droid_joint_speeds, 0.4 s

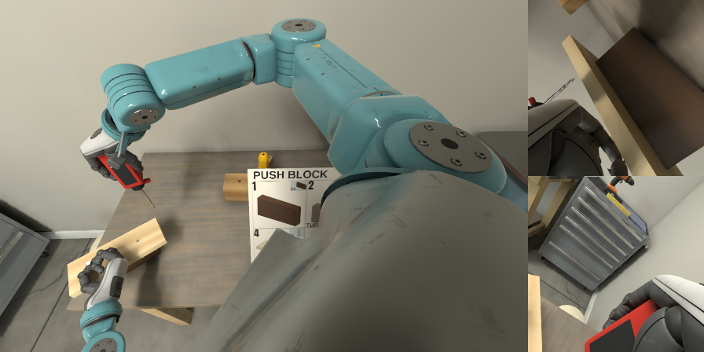R joints 97 46 -95 113 59 -59 52, 518 -137 278, 7 1 -100, 91 41 7, 29, tips -9 24 120, 23 62 124, 7 73 126. L joints 37 23 -81 87 -71 -43 32, 534 30 113, 98 18 -7, -18 98 -10, 0, tips 18 -38 107, 19 -52 108, 6 -45 64. Torso joints 374. Base. Head -55 49. Camera 91 -64 627, 37 -54 -76, -82 -57 0

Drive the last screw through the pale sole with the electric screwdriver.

[0.00, 0.00, 0.00, 0.00, 0.00, 0.00, 0.00, 0.85, 0.000, 0.000, 0.000, 0.000, 0.000, 0.000, 0.000, 0.000, 0.000, -0.01, -0.01, -0.01, -0.04, -0.04, 0.00, 0.04, 1.00, -0.003, 0.002, 0.001, 0.000, 0.000, 0.000, 0.000, 0.001, 0.004, 0.000, 0.000, 0.000, 0.000, 0.00, 0.00]
